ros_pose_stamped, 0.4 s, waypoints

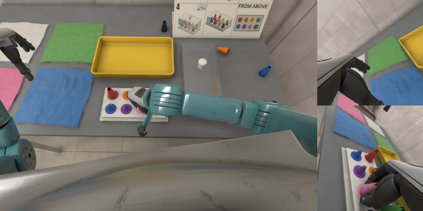R 344 22 39, 1 0 -100, 82 58 0, 23, tips 14 27 124, 21 65 125, 4 65 125. L 481 330 183, 0 0 -100, -98 -19 0, 96, tips 15 12 123, 21 -106 124, 4 -106 125. Base. Head -9 66. Camera 118 -9 547, 40 -6 -91, -15 -99 0
right_pose: {position: {x: 0.3440, y: 0.0216, z: 0.0388}, orientation: {x: 0.461, y: 0.888, z: 0.001, w: 0.002}}
right_gripper: {position: 0.0231}
right_thumb: {thumb_x: 0.0143, thumb_y: 0.0270, thumb_z: 0.1239}
right_index: {index_x: 0.0209, index_y: 0.0654, index_z: 0.1253}
right_middle: {middle_x: 0.0040, middle_y: 0.0646, middle_z: 0.1249}
left_pose: {position: {x: 0.4815, y: 0.3299, z: 0.1825}, orientation: {x: 0.770, y: -0.638, z: 0.001, w: 0.001}}
left_gripper: {position: 0.0960}
left_thumb: {thumb_x: 0.0152, thumb_y: 0.0120, thumb_z: 0.1231}
left_index: {index_x: 0.0212, index_y: -0.1057, index_z: 0.1242}
left_middle: {middle_x: 0.0041, middle_y: -0.1062, middle_z: 0.1253}
base: {forward: 0.0000, left: 0.0000, turn_left: 0.000}
head: {pan: -0.150, tilt: 1.149}

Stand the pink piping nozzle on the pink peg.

right_pose: {position: {x: 0.3440, y: 0.0217, z: 0.0392}, orientation: {x: 0.461, y: 0.888, z: 0.002, w: 0.002}}
right_gripper: {position: 0.0287}
right_thumb: {thumb_x: 0.0140, thumb_y: 0.0236, thumb_z: 0.1243}
right_index: {index_x: 0.0211, index_y: 0.0689, index_z: 0.1256}
right_middle: {middle_x: 0.0039, middle_y: 0.0680, middle_z: 0.1253}
left_pose: {position: {x: 0.4813, y: 0.3300, z: 0.1825}, orientation: {x: 0.770, y: -0.638, z: 0.001, w: 0.001}}
head: {pan: -0.151, tilt: 1.149}
